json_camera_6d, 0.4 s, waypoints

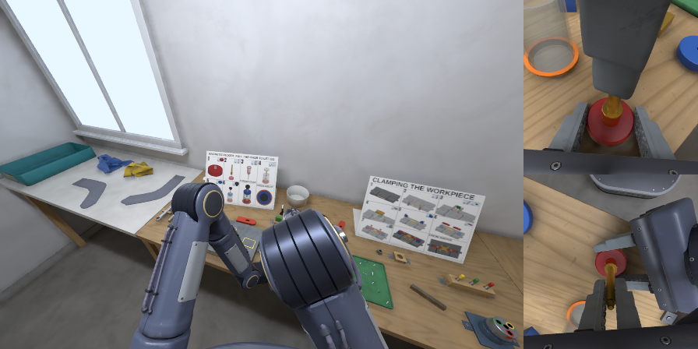R 103 322 656, 1 81 58, -99 9 -12, 9. L 104 393 707, 69 33 64, 43 53 -73, 48. Base. Camera 749, 0 -81 -58
{"right": {"position": [0.103, 0.322, 0.656], "rotation": [0.149, 0.577, -0.803, -0.989, 0.093, -0.117], "gripper": 0.009}, "left": {"position": [0.104, 0.393, 0.707], "rotation": [0.581, -0.783, -0.223, 0.428, 0.527, -0.734], "gripper": 0.048}, "base": [0.000, 0.000, 0.000]}

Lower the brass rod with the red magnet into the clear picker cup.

{"right": {"position": [0.104, 0.322, 0.656], "rotation": [0.151, 0.577, -0.803, -0.988, 0.094, -0.119], "gripper": 0.000}, "left": {"position": [0.104, 0.393, 0.707], "rotation": [0.580, -0.783, -0.222, 0.431, 0.527, -0.732], "gripper": 0.074}, "base": [0.000, 0.000, 0.000]}
